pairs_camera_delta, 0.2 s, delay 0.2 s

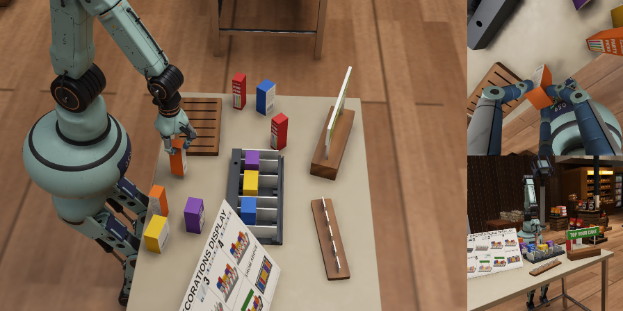R -171 -25 1694, 2 66 75, -97 19 -14, 31, tips 0 -30 146, 9 5 145, -26 16 146. Base. Camera 1389, -2 -66 -75

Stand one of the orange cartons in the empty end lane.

position x=+32 y=-48 z=-10 rotation rx=-1.1 ry=-18.9 rz=-21.2 grip=-15 thumb thumb_x=+0 thumb_y=+7 thumb_z=-2 index index_x=-6 index_y=-3 index_z=-3 middle middle_x=+8 middle_y=-8 middle_z=-3
